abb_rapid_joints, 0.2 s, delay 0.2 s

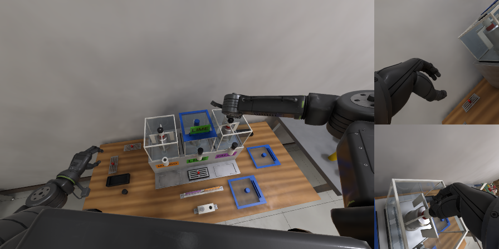R joints 92 34 -114 99 50 -78 114, 575 -178 348, 1 0 -100, 79 -61 1, 0, tips 24 44 97, 20 50 104, 7 57 105, -8 36 47, -18 35 43. L joints -63 40 30 124 141 2 -94, 337 416 314, 56 0 -83, -83 1 -56, 34, tips 13 -16 105, 20 -62 105, 5 -63 105, -8 -34 55, -18 -33 50. Torso joints 911. Base. Head 5 52. Camera 135 9 847, 61 5 -79, 8 -100 0
T_ROB_R: MoveAbsJ [91.7,34.2,-113.8,98.6,50.0,-78.5,114.1], vmax, fine, tool0;
T_ROB_R: g_MoveTo 0.0;
T_ROB_R: Set_thumb [24.0,44.2,96.8];
T_ROB_R: Set_index [20.0,50.0,104.1];
T_ROB_R: Set_middle [7.0,56.9,105.2];
T_ROB_R: Set_ring [-8.2,35.5,47.4];
T_ROB_R: Set_little [-18.2,34.7,42.9];
T_ROB_L: MoveAbsJ [-62.8,39.7,30.1,124.4,141.3,2.3,-93.7], vmax, fine, tool0;
T_ROB_L: g_MoveTo 34.2;
T_ROB_L: Set_thumb [12.7,-15.7,104.7];
T_ROB_L: Set_index [20.3,-62.2,105.0];
T_ROB_L: Set_middle [5.3,-62.8,105.5];
T_ROB_L: Set_ring [-8.1,-34.0,55.1];
T_ROB_L: Set_little [-18.1,-33.2,49.7];
Set_torso [910.6];
Set_base [0.0,0.0,0.0];
Set_head [4.5,51.8];

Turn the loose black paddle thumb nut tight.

T_ROB_R: MoveAbsJ [94.5,34.2,-115.7,99.5,52.9,-78.5,114.2], vmax, fine, tool0;
T_ROB_R: g_MoveTo 13.8;
T_ROB_R: Set_thumb [22.8,31.4,101.0];
T_ROB_R: Set_index [20.2,54.7,104.5];
T_ROB_R: Set_middle [5.6,62.9,105.4];
T_ROB_R: Set_ring [-8.3,34.9,47.9];
T_ROB_R: Set_little [-17.9,34.7,42.9];
T_ROB_L: MoveAbsJ [-62.5,39.8,29.8,124.2,141.3,2.3,-93.8], vmax, fine, tool0;
T_ROB_L: g_MoveTo 34.7;
T_ROB_L: Set_thumb [12.5,-15.4,104.6];
T_ROB_L: Set_middle [5.2,-63.0,105.5];
T_ROB_L: Set_ring [-8.2,-34.1,54.4];
T_ROB_L: Set_little [-17.9,-33.2,49.7];
Set_torso [911.8];
Set_base [-0.3,0.0,-0.1];
